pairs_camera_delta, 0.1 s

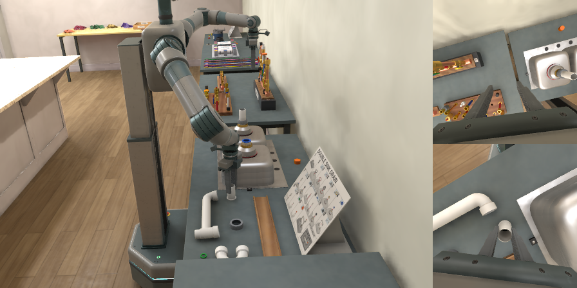R 69 208 1779, 4 91 42, 58 -36 73, 35. L 227 -483 2364, 4 91 42, -10 42 -90, 67. Base. Camera 984, -4 -91 -42

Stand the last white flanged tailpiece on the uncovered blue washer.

R: position x=+0 y=-11 z=-5 grip=-34 | L: position x=+0 y=+0 z=+0 rotation rx=-0.1 ry=+0.0 rz=+0.0 | base forward=+0 left=+0 turn_left=+0.0
